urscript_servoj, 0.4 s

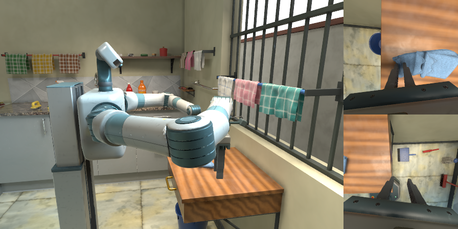R joints 102 59 -94 122 -81 92 -107, 495 -306 962, 0 0 -100, -17 -99 0, 47. L joints 83 44 -91 118 83 -85 88, 528 187 836, 2 -4 -100, 23 -97 4, 16. Torso joints 639. Base. Camera 203 -1046 1372, 14 96 -23, 99 -15 -1
servoj([1.7800, 1.0343, -1.6351, 2.1379, -1.4169, 1.6102, -1.8695]) # right
rq_move(161) # right
servoj([1.4519, 0.7643, -1.5853, 2.0609, 1.4422, -1.4841, 1.5340]) # left
rq_move(224) # left
set_torso([0.639])
set_base([0.000, 0.000, 0.0000])

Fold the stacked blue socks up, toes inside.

servoj([1.7799, 1.0335, -1.6351, 2.1362, -1.4165, 1.6105, -1.8703]) # right
servoj([1.4478, 0.7490, -1.5864, 2.0515, 1.4385, -1.4830, 1.5400]) # left
rq_move(244) # left
set_base([0.000, 0.000, 0.0002])
